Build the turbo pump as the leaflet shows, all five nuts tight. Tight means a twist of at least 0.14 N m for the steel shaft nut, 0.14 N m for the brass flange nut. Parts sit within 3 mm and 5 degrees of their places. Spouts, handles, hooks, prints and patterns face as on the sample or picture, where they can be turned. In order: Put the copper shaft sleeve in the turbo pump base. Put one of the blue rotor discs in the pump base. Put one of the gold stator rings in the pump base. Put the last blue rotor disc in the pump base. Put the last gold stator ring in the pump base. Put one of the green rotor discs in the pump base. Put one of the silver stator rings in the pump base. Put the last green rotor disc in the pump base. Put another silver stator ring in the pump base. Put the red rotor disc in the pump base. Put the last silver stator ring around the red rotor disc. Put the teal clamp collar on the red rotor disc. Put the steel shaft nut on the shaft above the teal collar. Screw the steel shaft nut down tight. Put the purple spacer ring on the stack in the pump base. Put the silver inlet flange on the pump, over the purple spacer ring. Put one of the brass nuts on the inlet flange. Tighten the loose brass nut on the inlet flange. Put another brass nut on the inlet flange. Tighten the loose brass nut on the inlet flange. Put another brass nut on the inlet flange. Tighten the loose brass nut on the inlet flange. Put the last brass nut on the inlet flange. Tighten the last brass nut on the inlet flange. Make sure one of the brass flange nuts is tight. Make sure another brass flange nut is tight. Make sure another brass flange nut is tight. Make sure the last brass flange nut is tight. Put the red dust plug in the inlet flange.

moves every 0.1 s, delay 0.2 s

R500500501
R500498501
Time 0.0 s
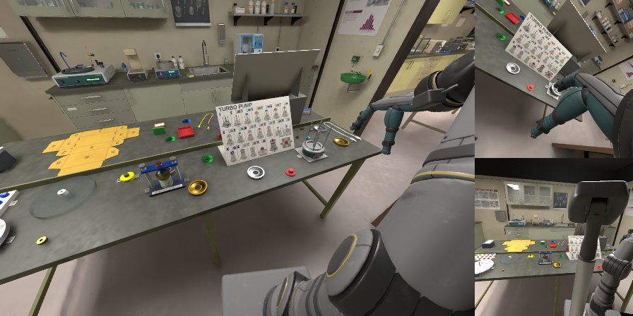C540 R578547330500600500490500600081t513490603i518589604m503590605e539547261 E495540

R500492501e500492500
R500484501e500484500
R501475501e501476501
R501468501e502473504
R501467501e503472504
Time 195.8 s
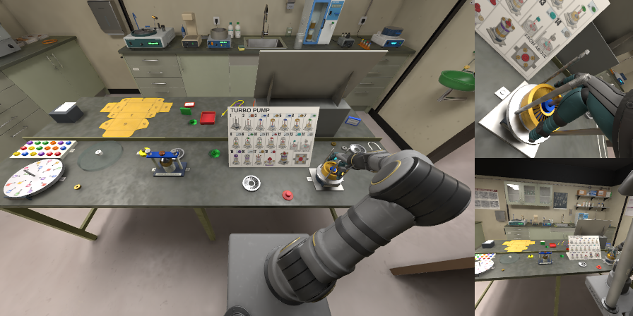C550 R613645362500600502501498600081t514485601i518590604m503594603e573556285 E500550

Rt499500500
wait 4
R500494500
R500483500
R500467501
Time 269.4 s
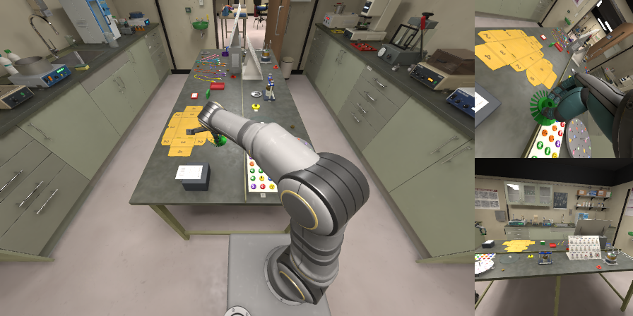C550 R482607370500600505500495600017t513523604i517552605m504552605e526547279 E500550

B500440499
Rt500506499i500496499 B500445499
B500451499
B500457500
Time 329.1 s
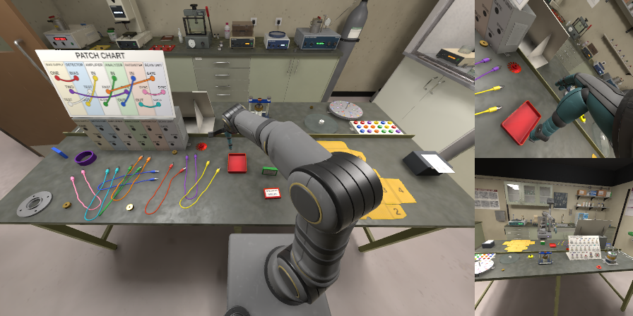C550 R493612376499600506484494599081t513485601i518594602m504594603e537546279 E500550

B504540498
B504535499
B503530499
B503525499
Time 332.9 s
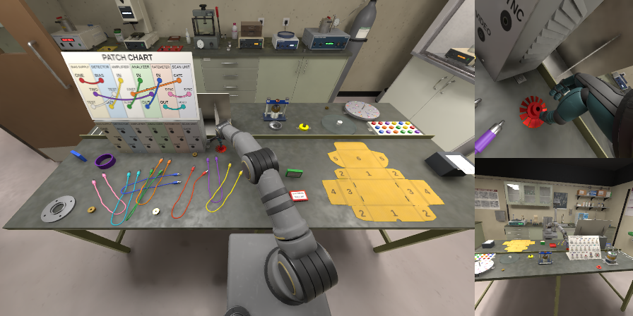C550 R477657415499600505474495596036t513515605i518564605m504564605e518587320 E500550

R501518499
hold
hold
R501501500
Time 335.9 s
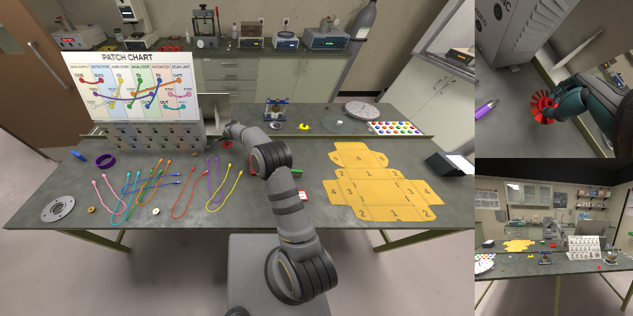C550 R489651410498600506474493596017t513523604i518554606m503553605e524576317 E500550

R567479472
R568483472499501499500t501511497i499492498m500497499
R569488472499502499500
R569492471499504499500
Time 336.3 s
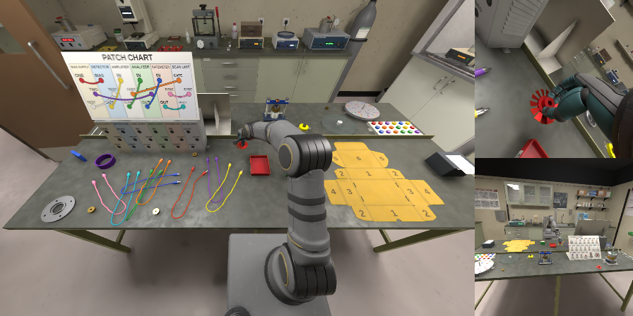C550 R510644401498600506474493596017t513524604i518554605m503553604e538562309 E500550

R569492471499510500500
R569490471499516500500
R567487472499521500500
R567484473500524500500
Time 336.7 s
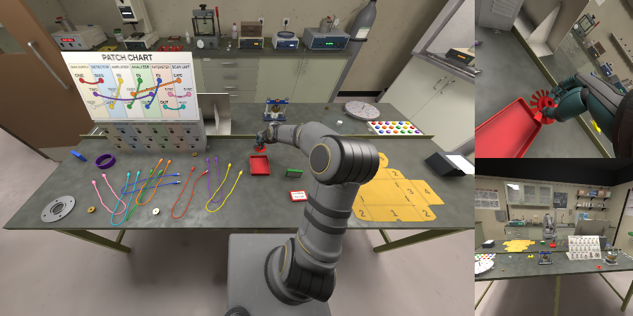C550 R533641392499600506481494598016t513524604i518554606m503552604e550555299 E500550

R565483473500525500500
R565482473500525500500
R564483473499525500500
R564483474499525500500
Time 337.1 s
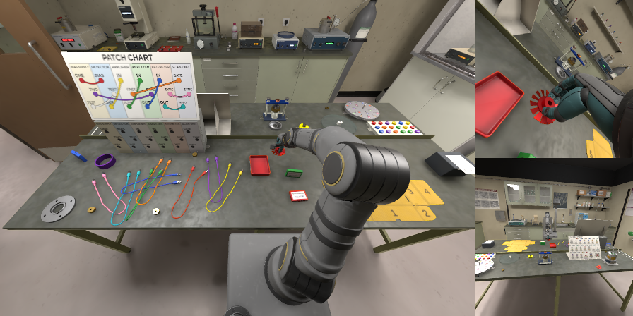C550 R555636383500600506507494600016t513524604i518554606m503552604e550550289 E500550

R564483474499526500500
R564482474500526499500
R564482474500526499500
R564482474500525499500
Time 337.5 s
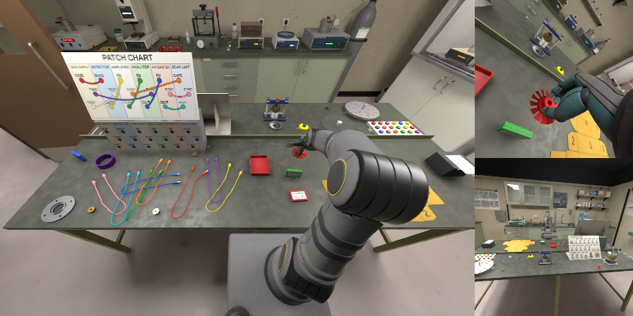C550 R576630374501600505535495593016t513524604i518554606m503552604e548547282 E500550

R564483474499525500500
R564483474499525500500
R563483474499525500500t502508499
R563483474500525499500t501507499i500493498m501498500
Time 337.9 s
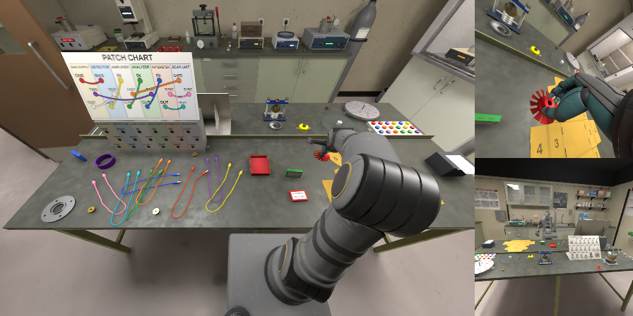C550 R597624365503600505561494579016t513524604i518554606m503552604e548546278 E500550

R564482474500526499500i500494498
R564482474500526499500t501506499i500495499m500499500
R563483474499526500500t501504499i500496499m500500499
R563483474499525500500i500497499
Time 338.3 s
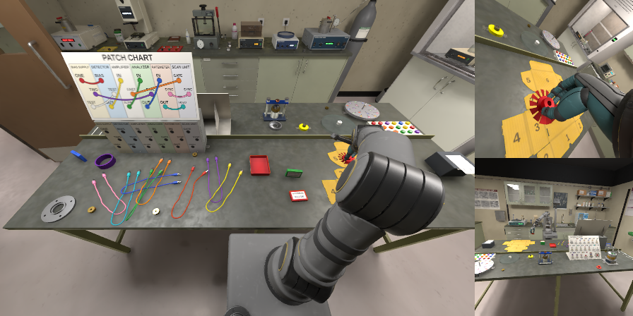C550 R618619357504600503581495559017t513523605i518553605m504552605e551546279 E500550

R563483474500525500500t500504499
R564483474500525499500t500504499m500500501
R563483474500525499500t500506499i499495499
R561484475500524499500t501508498i499494499m500498500
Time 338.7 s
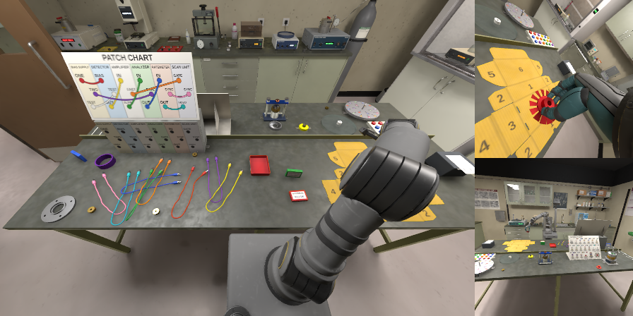C550 R639613348504600502594495533018t513523605i518554605m504553604e555549284 E500550

R553486478500521500500
R542488483500517500500t501507498
R525493490t500503499i500496498m500499499
R512496496500505499500
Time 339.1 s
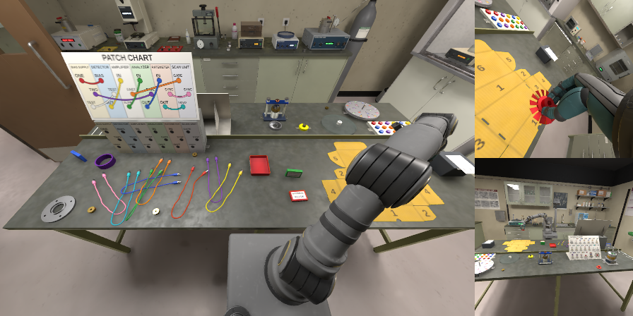C550 R658608340505600500600495507017t513524604i518554606m504552605e564554291 E500550

Ri500497499
Rt500507499i500496499
Rt501508498i500495499
hold
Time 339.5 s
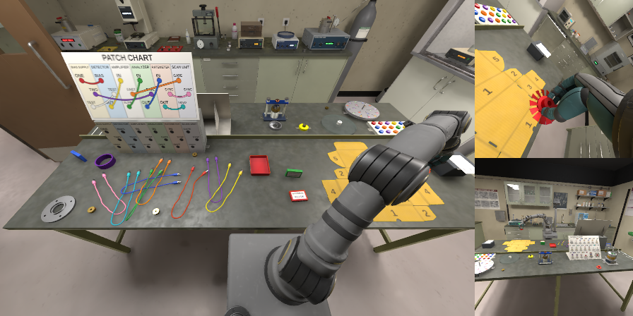C550 R663607338505600500600495500018t513522604i518554605m504552604e568557293 E500550

Ri499494499
Rm500498500
hold
hold
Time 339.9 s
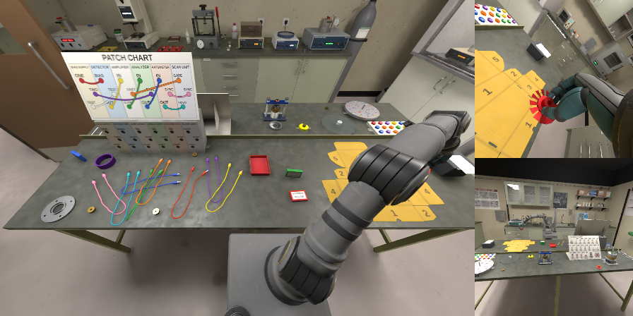C550 R663607338505600500600495500017t513524604i518554606m504553604e568557293 E500550

Rt500505499m500499499
Ri500495498 B500498500
Rt500504500i500496499 B499493500
R500500500t500505499 B499487500
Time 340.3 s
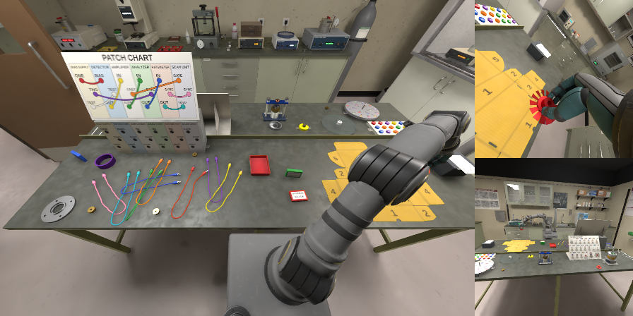C550 R663607338505600500600495500017t513523604i517554606m503552605e568557293 E500550

Rt500507499i500495499 B498481500
Rt500506499 B498476500
Rt500504499i500496499 B497471501
B497466501
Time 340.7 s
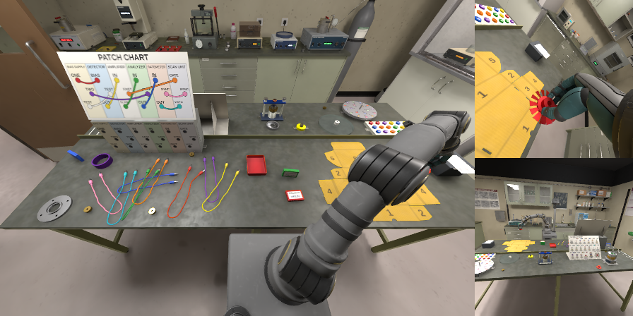C550 R663607338505600500600495500017t513523605i518554606m503552604e567557293 E500550

Rm500500501 B496461501
Rt500503499i500497499 B496456500
B495451500
B495447501
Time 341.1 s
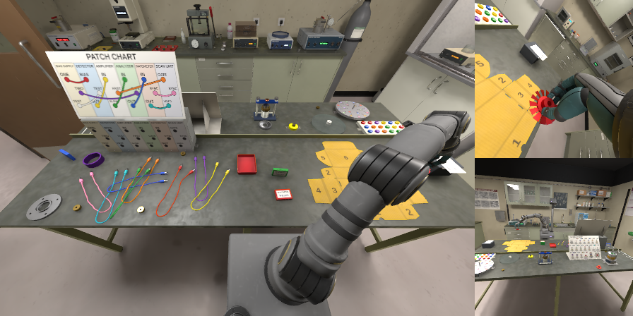C550 R663607338505600500600495500018t513523605i518554606m503553605e566557293 E500550

Rt501504499 B494443501
Rt501505499 B494440501
B493436501
B493433501
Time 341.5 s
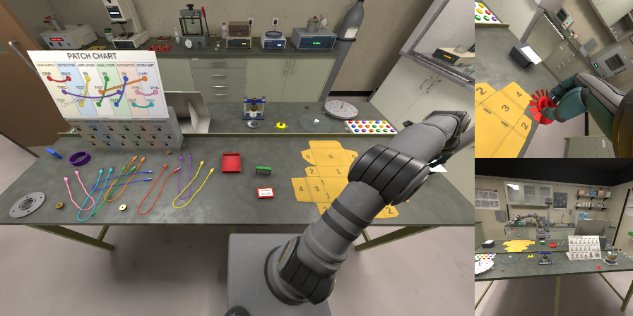C550 R663607338505600500600495500018t513522604i518554606m503553605e565557293 E500550

B493429501
B493427501
R500500501 B493425501
B493423501
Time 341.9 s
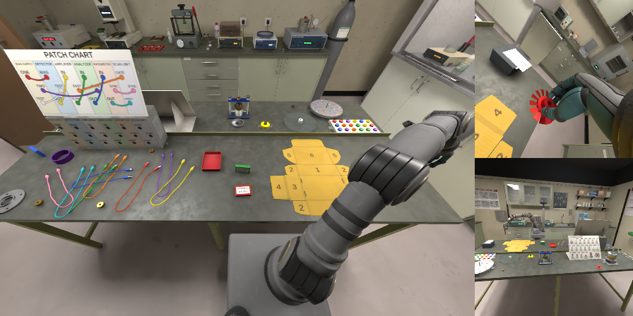C550 R663607338505600500600495500018t513523604i518554606m503553605e564557294 E500550

B492421501
B492420501
B492420501
B492420501
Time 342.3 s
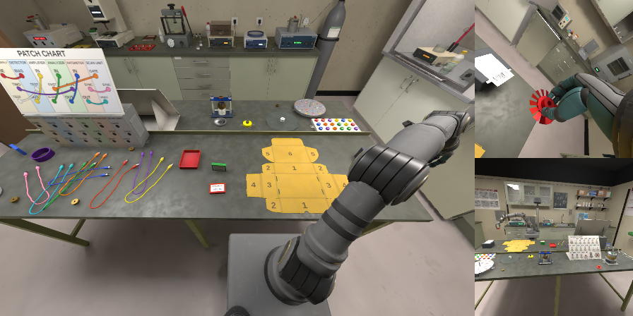C550 R663607338505600500600495500018t513523604i518554606m503553605e564557293 E500550

B492419501
B492419501
B493420501
B492422501
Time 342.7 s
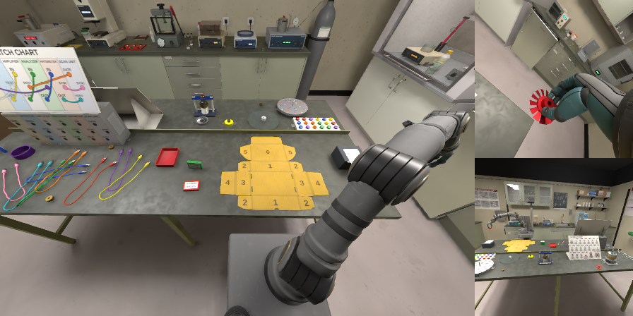C550 R663607338505600500600495500018t513523604i518554606m503553605e564557294 E500550

B492424501
B492426501
B493428501
B494430501
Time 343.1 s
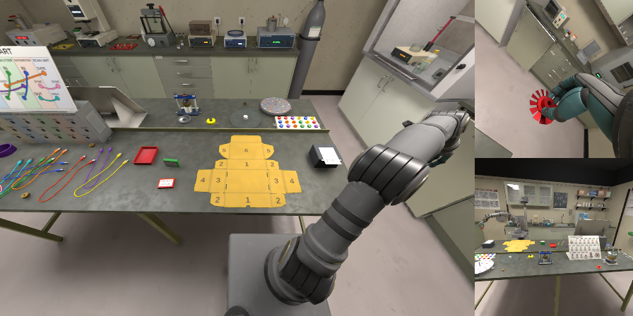C550 R662607338505600500600495500018t513523604i518554606m503553605e564557294 E500550

B494433501
B494436501
B494440500
B494444500
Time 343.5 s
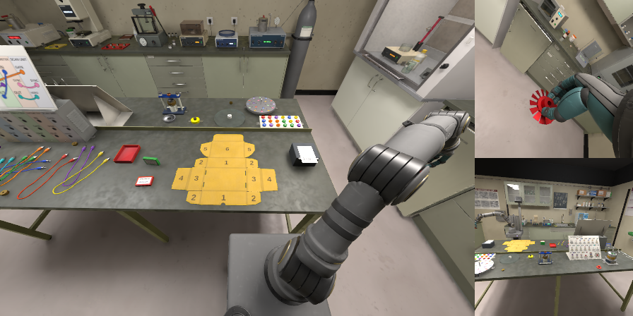C550 R662607338505600500600495500018t513523604i518554606m503553605e564557293 E500550

B495448501
B495452501
B496457501
B496462500
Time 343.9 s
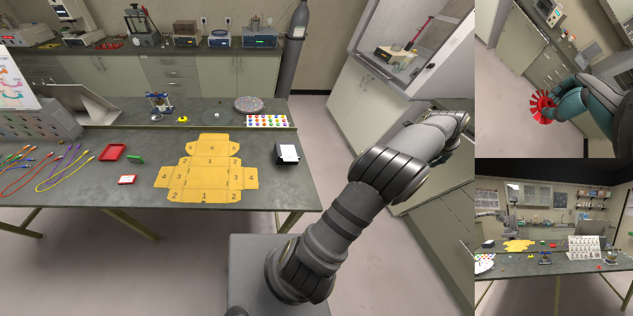C550 R662607338505600500600495500018t513523604i518554606m503553605e565557293 E500550

B497467500
B497472500
B498478501
B498483501
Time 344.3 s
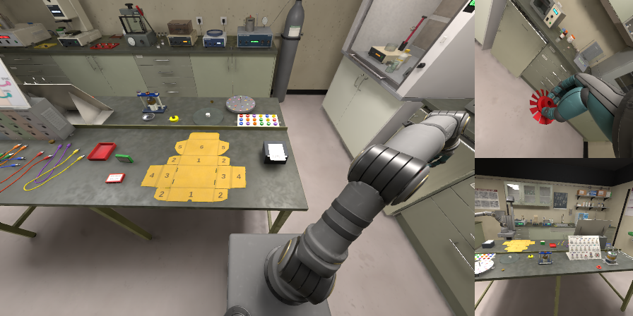C550 R662607338505600500600495500018t513523604i518554606m503553605e566557293 E500550

B499488500
hold
B500497502
B500495507
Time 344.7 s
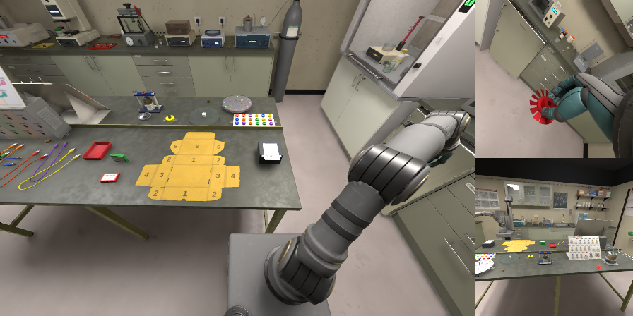C550 R662607338505600500600495500018t513523604i518554606m503553605e567557293 E500550

B500489514
B500483521
B501478528
B501473535
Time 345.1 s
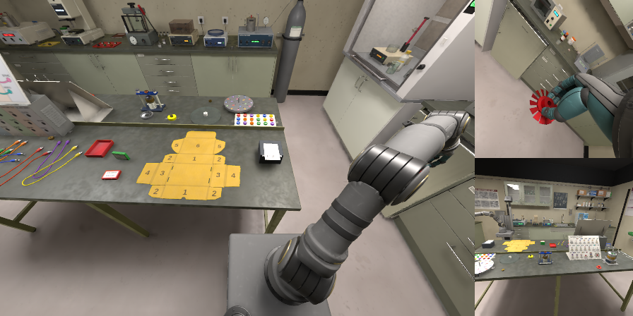C550 R663606338505600500600495500018t513523604i518554606m503553605e567557293 E500550

B501468542
B501462549
B502457555
B503453560
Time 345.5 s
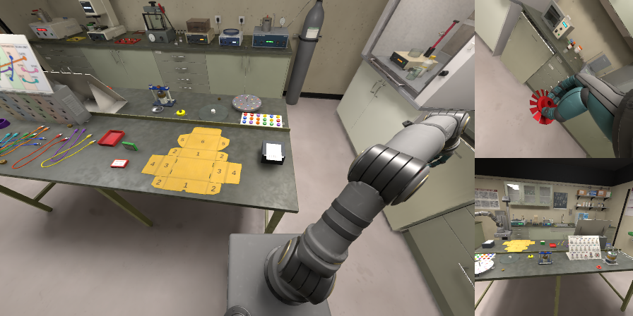C550 R663607338505600500600495500018t513523604i518554606m503553605e567557293 E500550

B503450565
B504446571
B504442576
B504438579
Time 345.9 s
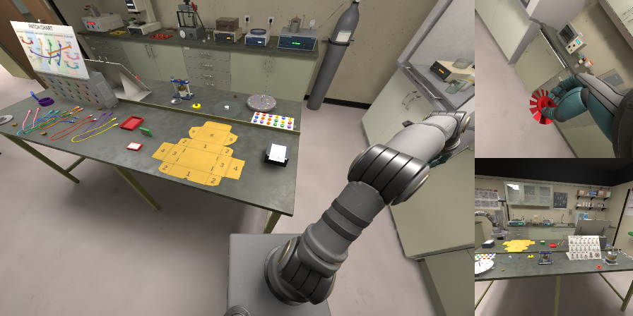C550 R663607338505600500600495500018t513523604i518554606m503553605e566557293 E500550

B504436582
B505434586
B506432588
B506431590
